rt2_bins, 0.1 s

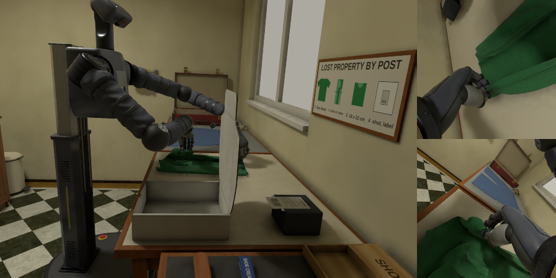R 371 138 59, -1 19 -98, -5 98 19, 0, tips 16 44 122, 20 58 126, 4 56 125, -12 50 122, -28 52 109. L 655 144 37, 18 30 -94, -30 92 24, 0, tips 17 -46 121, 22 -60 125, 4 -59 124, -12 -55 122, -27 -57 109. Base. Camera 495 -1186 442, 0 97 -23, 100 1 5

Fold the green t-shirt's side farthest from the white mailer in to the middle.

0 129 124 127 131 129 127 255 128 128 128 128 128 128 128 127 128 128 127 127 128 128 128 128 126 128 130 127 129 255 128 128 128 128 128 128 128 128 128 128 128 128 128 128 128 128 128 128
